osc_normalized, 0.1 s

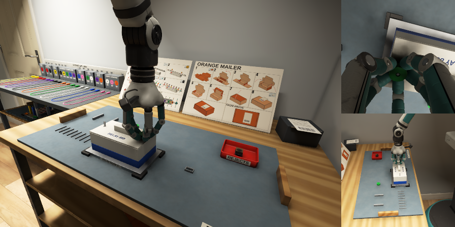R 544 -91 106, 0 0 -100, 78 62 0, 19, tips 0 -18 146, 17 -5 147, 11 13 146, -10 14 147, -17 -4 146. Base. Camera 166 -254 338, 90 21 -38, 25 -97 5

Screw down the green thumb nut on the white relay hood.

[0.001, 0.005, -0.006, 0.000, 0.001, -0.303, 0.95, 0.000, 0.000, 0.000, 0.000, 0.000, 0.000, 0.000, 0.000, 0.000, 0.000, 0.000, 0.000, 0.000, 0.000, 0.000, 0.000, 0.000, 0.000]
